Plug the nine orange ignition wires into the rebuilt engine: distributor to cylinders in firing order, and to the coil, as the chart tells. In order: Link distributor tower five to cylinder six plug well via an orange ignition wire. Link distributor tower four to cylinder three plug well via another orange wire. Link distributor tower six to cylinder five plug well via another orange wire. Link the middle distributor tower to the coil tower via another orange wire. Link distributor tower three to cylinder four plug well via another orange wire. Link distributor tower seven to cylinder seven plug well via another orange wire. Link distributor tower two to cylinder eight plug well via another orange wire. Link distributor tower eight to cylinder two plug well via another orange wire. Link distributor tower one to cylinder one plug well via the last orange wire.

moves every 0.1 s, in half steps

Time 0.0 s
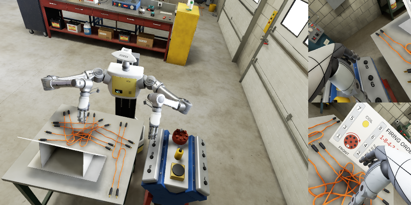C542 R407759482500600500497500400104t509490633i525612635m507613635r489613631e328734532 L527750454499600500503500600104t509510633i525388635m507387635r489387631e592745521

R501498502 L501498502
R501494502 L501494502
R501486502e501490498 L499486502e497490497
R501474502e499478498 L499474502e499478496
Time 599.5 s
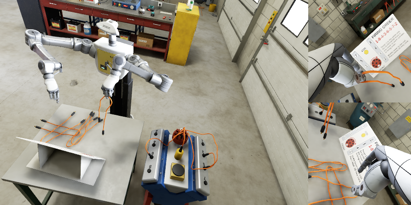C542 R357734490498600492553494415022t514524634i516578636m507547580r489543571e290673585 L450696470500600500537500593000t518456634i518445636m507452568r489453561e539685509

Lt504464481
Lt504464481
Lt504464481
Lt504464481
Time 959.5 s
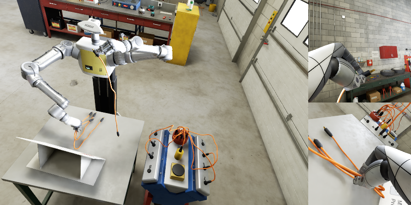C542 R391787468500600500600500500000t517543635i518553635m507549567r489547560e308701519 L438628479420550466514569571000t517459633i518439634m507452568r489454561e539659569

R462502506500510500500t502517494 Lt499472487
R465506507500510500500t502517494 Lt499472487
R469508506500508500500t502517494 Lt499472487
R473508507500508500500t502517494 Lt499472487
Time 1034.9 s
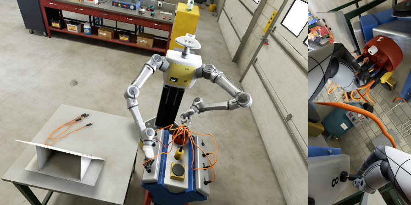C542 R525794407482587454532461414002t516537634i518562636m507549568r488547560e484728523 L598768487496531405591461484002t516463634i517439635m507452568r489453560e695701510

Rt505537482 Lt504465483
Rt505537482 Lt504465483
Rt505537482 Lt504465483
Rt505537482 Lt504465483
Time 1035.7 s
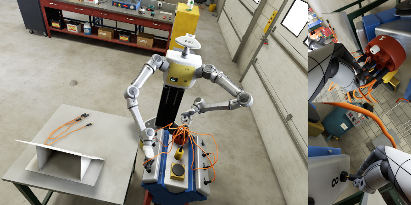C542 R525794407482587454532461414002t516537634i518562636m507549568r488547560e484728523 L598767487491529405592466481002t516463634i517439635m507452568r489453560e698701511

Rt505537482 L511480503495520522500t504465483
Rt505537482 L512478505494524526500t504465483
Rt505537482 L512478505494524526500t504465483
Rt505537482 L512478505492524527500t504465483e557512553
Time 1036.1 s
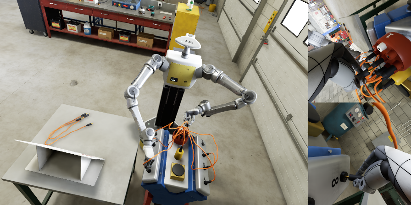C542 R525794407482587454532461414002t516537634i518562636m507549568r488547560e484728523 L600762488472522407593481468002t516463634i517439635m507452568r489453560e711703522

Rt505537482 L511478503493526529500t504465483e546510548
Rt505537482 L511478503494526526500t504465483e538506542
Rt505537482 L511482503496524524500t504465483e523494525
Rt505537482 L509488502495522522500t504465483
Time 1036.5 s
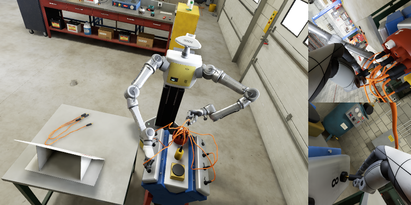C542 R525794408482587454532461414002t516537634i518562636m507549568r488547560e484728523 L602758489454511412588496453002t516463634i517439635m507452568r489453560e718704531

Rt505537482 L506494500495520520500t504465483
Rt505537482 L504506501497514513500t504465483
Rt505537482 L501514504500508508500t504465483
Rt505537482 L499514504t504465483
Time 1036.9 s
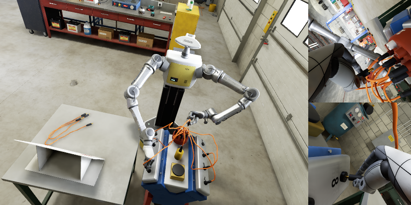C542 R525794407482587454532461414002t516537634i518562636m507549568r488547560e484728523 L602760489446505416584503446002t516463634i517439635m507452568r489453560e718703530

Rt505537482 L499510504t504465483
Rt505537482 L499504502t504465483
Rt505537482 Lt504465483
Rt505537482 Lt504465483
Rt505537482 Lt504465483
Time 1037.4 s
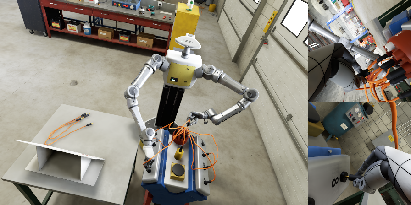C542 R525794407482587454532461414002t516537634i518562636m507549568r488547560e484728523 L602761489445505416584503446002t516463634i517439635m507452568r489453560e717704529

Rt505537482 L499502502498500501500t504465483
Rt505537482 L499508502t504465483
Rt505537482 L501516502498500501500t504465483
Rt505537482 L501524502498500501500t504465483
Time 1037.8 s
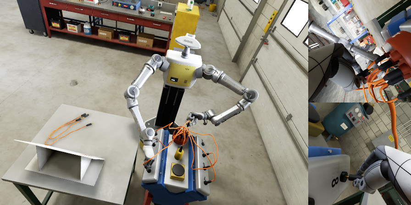C542 R525794407482587454532461414002t516537634i518562636m507549568r488547560e484728523 L602763489445504416584503446002t516463634i517439635m507452568r489453560e717705529

Rt505537482 L501528504t504465483
Rt505537482 L499530504496500501500t504465483
Rt505537482 L499530504t504465483
Rt505537482 L501530502496500501500t504465483
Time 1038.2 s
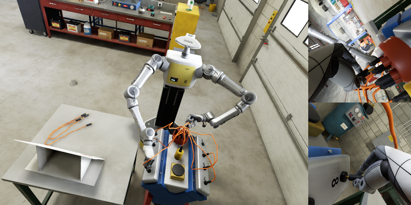C542 R525794407482587454532461414002t516537634i518562636m507549568r488547560e484728523 L602770489445502416584502445002t516463634i517439635m507452568r489453560e715710528

Rt505537482 L501528502t504465483
Rt505537482 L499524504t504465483
Rt505537482 L499518502t504465483
Rt505537482 L499514502t504465483
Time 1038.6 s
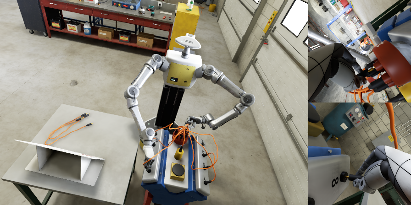C542 R525794407482587454532461414002t516537634i518562636m507549568r488547560e484728523 L602775489445501416584502445002t516463634i517439635m507452568r489453560e714714527

Rt505537482 L501512502t504465483
Rt505537482 L501508502t504465483
Rt505537482 L501506502t504465483
Rt505537482 Lt503465483
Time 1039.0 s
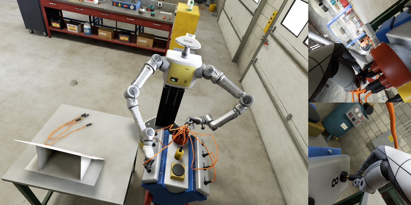C542 R525794407482587454532461414002t516537634i518562636m507549568r488547560e484728523 L602776489445501416584502445002t516463634i517439636m507452568r489453560e714716527

Rt505537482 Lt503465483
Rt505537482 Lt503465483
Rt505537482 Lt503465483
Rt505537482 Lt503465483
Rt505537482 Lt503465483
R498498499t505537482 L499500502t503465483
R495500495t505537482 Lt503465483
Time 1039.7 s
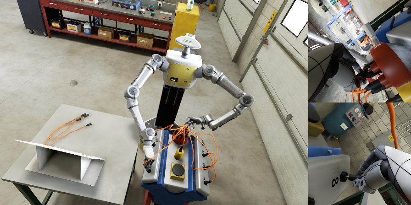C542 R525794407482587454532461414002t516537634i518561636m507549568r488547560e484728523 L602776489445501416584502445002t516463634i517439636m507452568r489453560e713716527

R497504495t505537482 L499504502t503465483
R503508495t505538482i507462479 L499510502t503465483
R505512497t505538482 L499516502t503465483
R510518497t505538482 L500518500500500500500t503465483
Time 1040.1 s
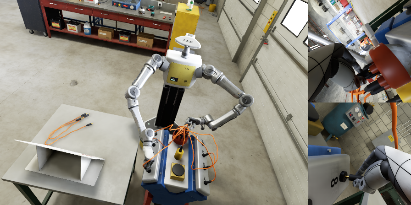C542 R525794406482587454532461414002t516537634i518561636m507549568r488547560e486729523 L602778489445501416584502445002t516463634i517439635m507452568r489453560e713717527

R512520499t505538482 L500518500t503465484
R514522498t505538482 L501520502t503464483
R516524498t505537482 L502520501t503465483
R516524498t505537482 L502520501t504464483i507534481
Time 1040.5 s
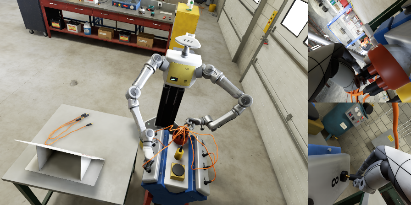C542 R525795406481587454531460414002t516537634i518561636m507549568r488547560e487730523 L602779489445500416584502445002t516464634i517440635m507452568r489453560e712718526

Rt505537482 L502518501t504464483
R515520500t505537482 Lt504464483
R513518501t505538482 L502510501t504464483
R510514499t505537482 L502506501t504464483
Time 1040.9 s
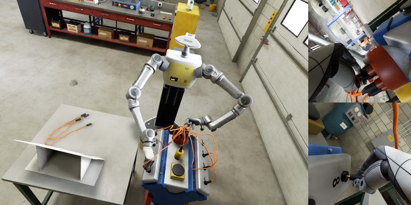C542 R525795406481587454531460414002t516537634i517561636m507549568r488547560e487731523 L602779489445500416584502445002t516464634i517440635m507452568r489453560e712719526

R506508500t505537483 L502500501t504464483
R504504501t505538482 L502496501t504464483
R502504501t505538482 L502494501t504465484
R504504501t505538482 Lt504465484
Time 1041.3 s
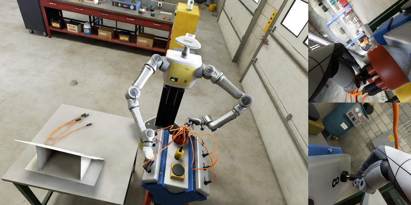C542 R525795406482587454532461414002t516537634i518561636m507549568r488547560e486730523 L602779489445501416584502445002t516463634i518439635m507452568r489453560e713718526

R504504501t505538482 Lt504465484i507535481
Rt505538482 Lt504465484
R501498502t505538482 Lt504465484
Rt505538482 Lt504465484
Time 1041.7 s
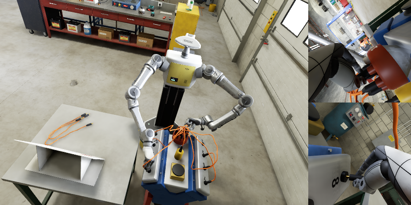C542 R525795406482587454532461414002t516537634i518561636m507549568r488547560e486729523 L602779489445501416584502445002t516463634i518439635m507452568r489453560e713718527

Rt505538482 Lt504465484
Rt505538482 Lt504465484
Rt505538482 Lt504465484
R501498502t505538482 Lt504465484
Rt505538482 Lt504465484
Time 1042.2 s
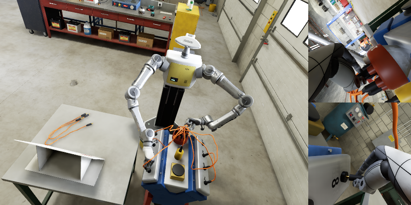C542 R525795406482587454532461414002t516537634i518561636m507549568r488547560e486729523 L602779489445501416584502445002t516463634i518439635m507452568r489453560e713718527

R499498502t505538482 Lt504465484
R499498502t505538482 Lt504465484
Rt504536484i507463480 Lt504465484
Rt502524491i504476489m500500502r501498503 Lt504465484
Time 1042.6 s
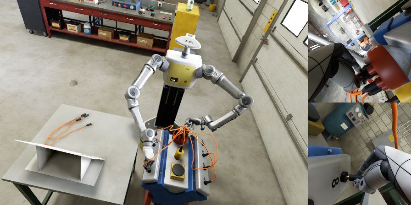C542 R525795406482587454532461414002t516537634i518561636m507549568r488547560e485729523 L602779489445501416584502445002t516463634i518439636m507452568r489453560e713718527

Rt500506498i500497497m500499508r501499505 Lt504465484
Rt499495500i499509499m500497509r501496508 Lt504465484
Rt499494500i499510499m500499509r500497509 Lt504465484
Rt499494500i499509500m500500505r500499508 Lt504465484
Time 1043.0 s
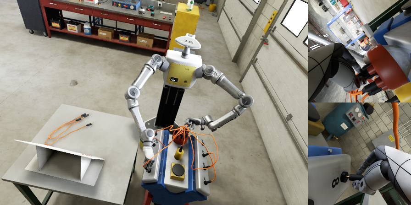C542 R526795406482587454532461414008t516533634i517568635m507546577r490543568e485729523 L602779489445501416584502445002t516463634i518439636m507452568r489453560e713718527

Ri499504500r500501506 Lt504465484i507535480
Rt500499500i500500501r500501504 Lt504465484
Rt500501500 Lt504466484
Ri500499500 Lt504466484
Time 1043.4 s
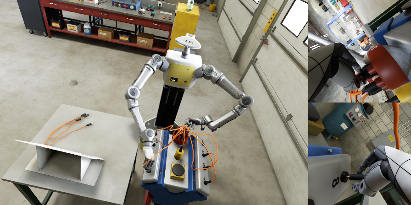C542 R525795406482587454532461414013t515530634i516571636m507547580r489543574e485729523 L602779489445501416584502445002t516463634i518439635m507452568r489453560e713718527

R499498502r500501500 Lt504465484
R501500504 Lt504466484
R505502505r499501499 Lt504466484
R509502510 Lt504466484
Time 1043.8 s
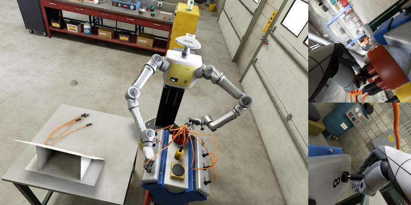C542 R526795407482587454531461414012t515531634i516571635m507547580r489544573e486730523 L602779489445501416584502445002t516463634i518439635m507452568r489453560e713718527

R509500512r500500498 Lt504465484
R507496511 Lt504466484
R504496507 Lt504466484
Lt504466484
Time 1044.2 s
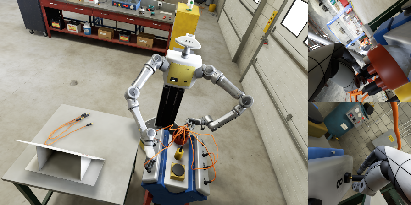C542 R527795408482587454532461414012t515531634i516571635m507547580r489544572e485730524 L602779489445501416584502445002t516463634i518439635m507452568r489453560e713718527

Rr500499499 Lt504466484
Lt504466484
Lt504466484
Lt504466484
Lt504466484
R501496504 Lt504466484
Lt504466484
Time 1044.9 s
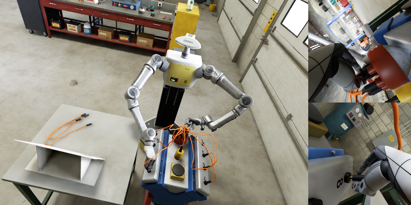C542 R527795408482587454532461414012t515531634i516571635m507547580r489543571e485730524 L602779489445501416584502445002t516463634i518439635m507452568r489453560e713718527

R501496504 Lt504466484
Lt504466484
Rr500501501 Lt504466484
Lt504466484
Rt500501500i500499500 Lt504466484
Rt501504500i500496500 Lt504466484
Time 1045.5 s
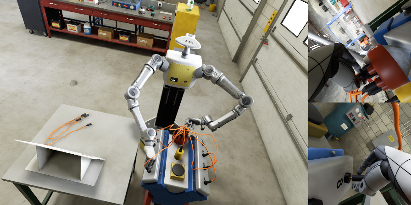C542 R528795408482587454532461414012t515531634i516571635m507547580r489544572e485730524 L602779489445501416584502445002t516463634i518439635m507452568r489453560e713718527

Lt504466484
Rt501504500i500496500 Lt504466484
Rt501504500i499500500 Lt504466484
Ri500501500 Lt504466484
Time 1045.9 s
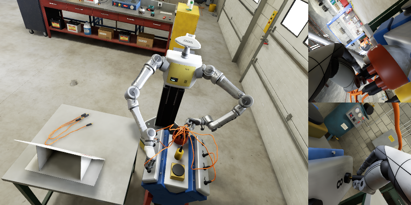C542 R528795408482587454532461414006t516535634i516567635m507547580r489544572e485730524 L602779489445501416584502445002t516463634i518439635m507452568r489453560e713718527

Rt501504500i500501500 Lt504466484
Rt501504500 Lt504466484
Rt500503499i500496499 Lt504466484
Rt502517494i503482494m500500498r500500497 Lt504466484
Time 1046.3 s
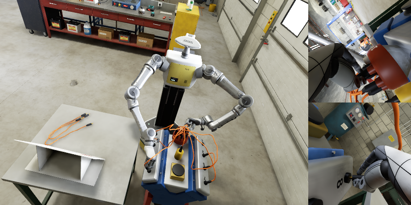C542 R528795408482587454531461414003t517538634i517568635m507547580r489544572e485730524 L602779489445501416584502445002t516463634i518439635m507452568r489453560e713718527

Rt503529487i505470487m500500496 Lt504466484
Rt504534483i507466483r500500497 Lt504466484
Rt504533484m500500497r500500497 Lt504466484
Rt504533484m500500497r500500497 Lt504466484
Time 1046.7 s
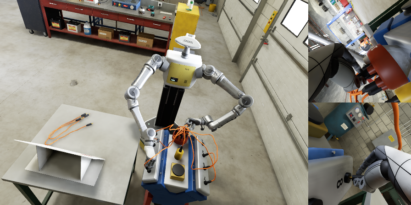C542 R528795408482587454532461414000t517540634i517564635m507547576r489544568e485730524 L602779489445501416584502445002t516463634i518439635m507452568r489453560e713718527

Rt504533484m500500497r500500497 Lt504466484
Rt504533484m500500497r500500497 Lt504466484
Rt504534484m500500497r500501497 Lt504466484
Rt504534484m500500497r500501497 Lt504466484
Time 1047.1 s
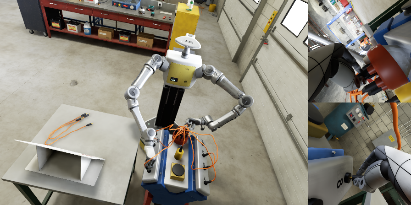C542 R528795408482587454532461414000t517540634i517564635m507547572r489544564e485729524 L602779489445501416584502445002t516463634i518439635m507452568r489453560e713718527

Rt504534484m500500497r500501497 Lt504466484
Rt504534483m500500497r500501497 Lt504466484
Rt504534483m500501498 Lt504466484
Rt504534483r500501499 Lt504466484
Rt504534483m500501499 Lt504466484
Rt504534483 Lt504466484
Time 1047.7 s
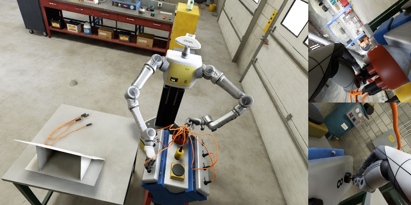C542 R528795408482587454532461414000t517540634i517564635m507549568r489546560e485729524 L602779489445501416584502445002t516463634i518439635m507452568r489453560e713718527

Rt504534483 Lt504466484
Rt504534483 Lt504466484
R498498501t504534483 Lt504466484
R500502500t504534483 Lt504466484
R504508501t504534483 Lt504466484
R508512500t504534484i507467484 Lt504466484
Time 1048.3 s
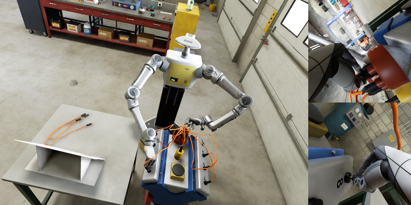C542 R528796408482587454532461414000t517541634i517565635m507549568r489546560e485730524 L602779489445501416584502445002t516463634i518439635m507452568r489453560e713718527

R510516499t504534484 L501496502t504466484
R512516499t504534484 Lt504466484
R512520499t504534483 Lt504466484
R512522499t504534483i507467483 Lt505466484i507535480
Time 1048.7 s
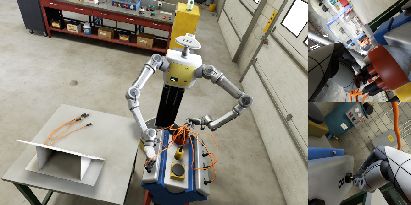C542 R528796408481587454531460414000t517540634i517564635m507549568r489546560e487731524 L602779489445501416584502445002t516464634i518440635m507452568r489453560e712718526

R514522498t504534483 Lt505465484
R514522498t504534483 Lt505465484
Rt504534483 Lt505465484
R510520499t504534483 Lt505465484
R508514500t504534483 Lt505465484
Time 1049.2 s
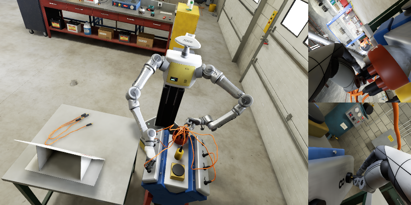C542 R528796408481586454531460414000t517540634i517564635m507549568r489546560e487732524 L602779489445501416584502445002t516464634i518440635m507452568r489453560e712718526

R504508501t504534483 Lt505465484
R502504501t504534483 Lt505465484
R501502502t504534483 Lt505466484
R502502501t504534483 Lt505466484
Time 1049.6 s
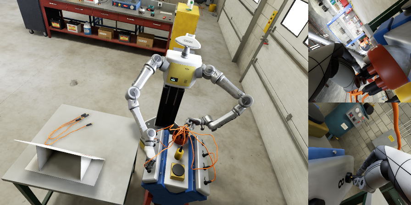C542 R528796408482587454531461414000t517540634i517564635m507549568r489546560e486731524 L602779489445501416584502445002t516463634i518439635m507452568r489453560e713718527

Rt504534483 Lt505466484
Rt504534483 Lt505466484
R501498502t504534483 Lt505466484
Rt504534483 Lt505466484
Rt504534483 Lt505466484
Rt504534483 Lt505466484
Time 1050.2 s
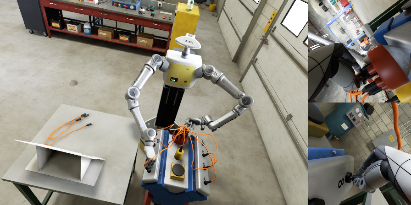C542 R528796408482587454531461414000t517540634i517564635m507549568r489546560e485731524 L602779489445501416584502445002t516463634i518439635m507452568r489453560e713718527

Rt504534483 Lt505466484
R499496502t504534483 Lt505466484
Rt504534483 Lt505466484
R499498502t504534483 Lt505466484
Rt504534483 Lt505466484
Rt504533485i507468484 Lt505466484
Rt502521491i504479491m499499503r500499503 Lt505466485
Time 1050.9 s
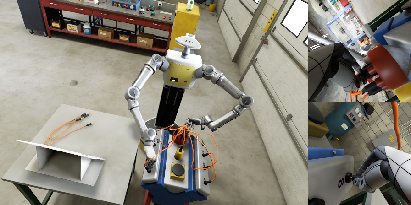C542 R528796408482587454531461414000t517540634i517564635m507549568r489546560e485731524 L602779489445501416584502445002t516463634i518439635m507452568r489453560e713718527

Rt500502498i501496498m499499504r500497507 Lt505466485
Rt498491501i499506501m499500508r500498507 Lt505466485
Rt498490501i498506501m500499506r500499507 Lt505466484
Rt498490501i498506501m500500504r500500507 Lt505466484
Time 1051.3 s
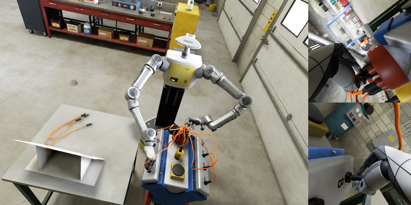C542 R528796408482587454531461414010t515532634i516570636m507547575r489544569e485731524 L602779489445501416584502445002t516463634i518439635m507452568r489453560e713718527

Rt499496500i499502500m500500502r500500507 Lt505466484
Rm500500502r500500505 Lt505466485
Rt500501500i500499500m500500502 Lt505466485
Rt500501500m500500502 Lt505466485
Rm500500502r500500499 Lt505466485
R501498502m500500502 Lt505466485
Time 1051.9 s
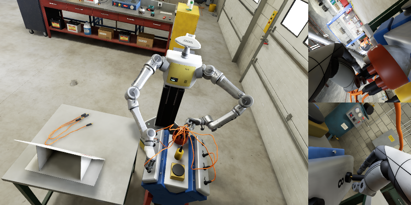C542 R528796408482587454531461414013t515530634i516571636m507547579r489543574e485731524 L602779489445501416584502445002t516463634i518439635m507452568r489453560e713718527

Rm500500502r500500498 Lt505466485
R499494502r500500498 Lt505466484
R495490503r500500498 Lt505466485
R492486502 Lt505466485
R492484502r500500499 Lt505466485
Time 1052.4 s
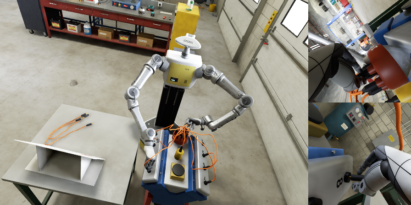C542 R527795408482587454532461414012t515530634i516571636m507547580r489543572e485730524 L602779489445501416584502445002t516463634i518439635m507452568r489453560e713718527

R493486504 Lt505466485
Lt505466485
Lt505466485
R499494502 Lt505466485
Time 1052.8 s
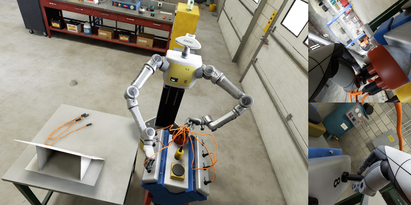C542 R526794408482587454532461414012t515530634i516571636m507547580r489543571e484729524 L602779489445501416584502445002t516463634i518439635m507452568r489453560e713718527

Lt505466485
Lt505466485
Lt505466485
Rt501503500i501495500 Lt505466485
Rt501505500i501493500 Lt505466485
Ri501493500 Lt505466485
Rt501504500i500497499 Lt505466485
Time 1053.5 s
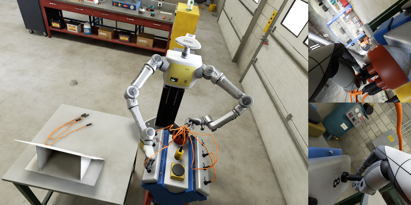C542 R526794408482587454532461414006t516534634i517566636m507547580r489543571e484729524 L602779489445501416584502445002t516463634i518439635m507452568r489453560e713718527

Rt501504500i500499499 Lt505466485
Rt501504500 Lt505466485
Rt500501500i500497500 Lt505466485
Rt501513495i502484495m500500498r500500499 Lt505466485
Rt503526489i505471488m500500496r500500497 Lt505466485
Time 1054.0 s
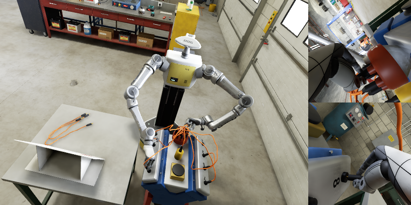C542 R526794408482587454532461414002t516538634i517565636m507547579r489543570e484729524 L602779489445501416584502445002t516463634i518439635m507452568r489453560e713718527

Rt504535483i507463481r500500497 Lt505466485
Rt504534484i507464481m500500497r500500497 Lt505466485
Rt504534484m500500497r500500497 Lt505466485
Rt504534484m500500497r500500497 Lt505466485
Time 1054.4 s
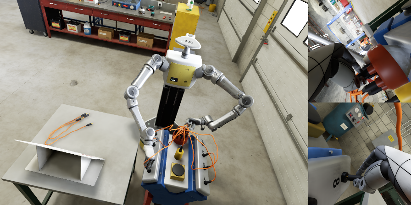C542 R526794408482587454531461414001t517538634i518563636m507547575r489543566e484729524 L602779489445501416584502445002t516463634i518439635m507452568r489453560e713718527

Rt504534483m500500497r500500497 Lt505466485
Rt504535483i507464481m500500497r500501497 Lt505466485
Rt504535483m500500497r500501497 Lt505466485
Rt504534483m500500497r500501497 Lt505466485
